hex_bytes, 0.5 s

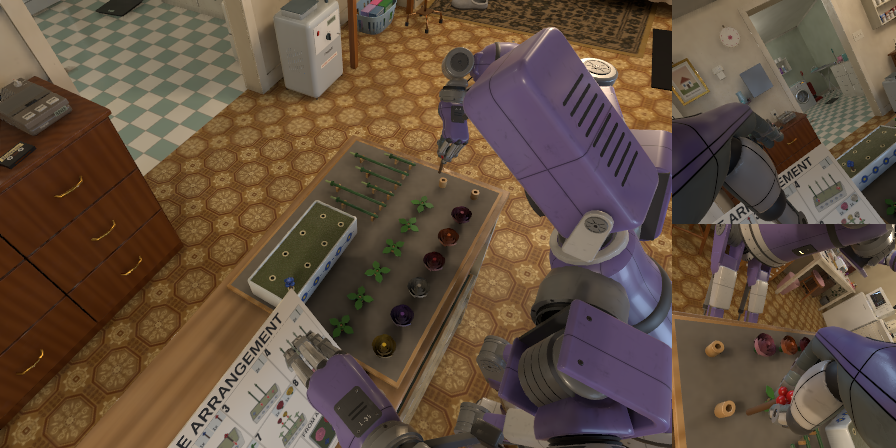R 221 786 819, -28 96 -5, 16 0 -99, 0, tips 15 33 124, 17 54 125, 6 43 69, -10 41 61. L -35 557 191, -23 88 42, 60 47 -65, 96, tips 15 12 123, 21 -106 124, 4 -106 125, -13 -107 122. Base. Camera 909, -5 78 62, 100 7 0

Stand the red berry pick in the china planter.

4DB94883A91D7EBC34FFF80080080080080080080080E7E5800800800800800800800800800000800800800800800800800800800800800800800800800
